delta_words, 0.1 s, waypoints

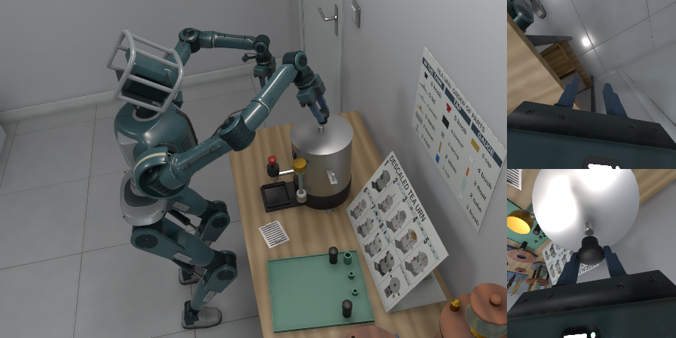R 108 1055 1254, 38 91 -15, 36 1 93, 44. L -88 1300 1772, 1 100 0, 52 -1 85, 44. Base. Camera 1432, -8 71 69, 99 11 0

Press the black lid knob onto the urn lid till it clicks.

R right 1 up 1 away 2 ccw 1 close 14 L right 0 B500500500
